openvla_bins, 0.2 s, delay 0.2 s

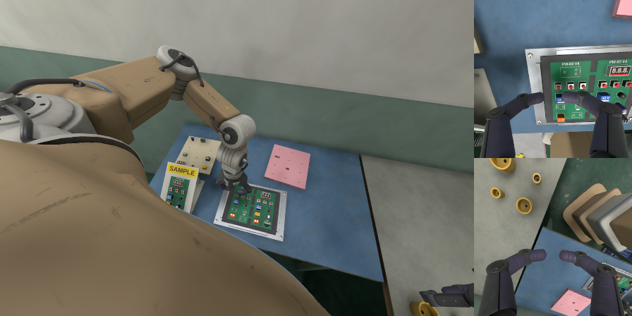R 419 283 356, 0 57 82, -99 11 -8, 18, tips 0 -18 130, 0 17 131. L -11 127 647, 1 57 82, 97 20 -14, 25, tips 0 21 130, 0 -20 130. Base. Head 40 55. Camera 656, 0 -57 -82

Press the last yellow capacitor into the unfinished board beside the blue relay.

128 128 128 128 128 128 36 128 128 128 128 128 128 97 103 146 128 127 127 50 128 128 128 128 128 128 128 128 128 128 128
